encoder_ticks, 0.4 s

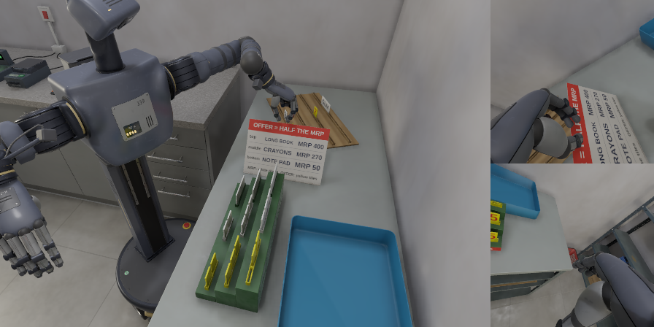R joints 116 94 -81 137 85 -93 52, 369 -359 1155, 0 0 -100, 98 -17 0, 96, tips 15 -12 123, 21 106 124, 4 106 125, -13 107 122, -28 104 102. L joints 115 94 -99 141 62 -97 82, 383 401 1082, 4 2 -100, -77 -64 -4, 15, tips 15 -32 124, 24 -62 126, 7 -62 126, -10 -40 66, -21 -39 59. Torso joints 712. Base. Camera 884 -344 1641, -51 55 -66, 74 67 -1
3363,3114,1132,3610,3014,995,2636,96,15,-12,123,21,106,124,4,106,125,-13,107,122,-28,104,102,3353,3114,922,3651,2749,944,2978,15,15,-32,124,24,-62,126,7,-62,126,-10,-40,66,-21,-39,59,712,0,0,2048

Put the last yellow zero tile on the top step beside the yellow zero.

3362,3114,1131,3611,3013,996,2636,96,15,-12,123,21,106,124,4,106,125,-13,107,122,-28,104,102,3385,3354,913,3617,2713,1015,2741,16,15,-32,124,24,-62,126,7,-62,126,-10,-40,65,-21,-39,59,712,0,0,2048
